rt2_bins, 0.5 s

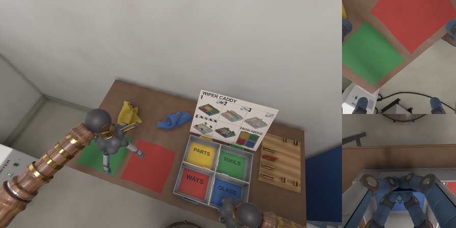R 403 -35 89, 3 -1 -100, 72 70 1, 2, tips 0 -10 178, 11 -1 177, 0 11 178, -11 1 178. L 486 537 278, 0 0 -100, 2 -100 0, 195, tips 0 110 179, 110 0 179, 0 -110 179, -110 0 179. Base. Camera 315 229 1090, 45 15 -88, 32 -95 0

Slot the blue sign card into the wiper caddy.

0 128 128 126 128 128 128 252 129 105 144 157 126 151 127 160 154 96 133 154 128 128 128 128 128 128 0 128 128 128 128 128 128 128 128 128 128 128 128 128 128 128
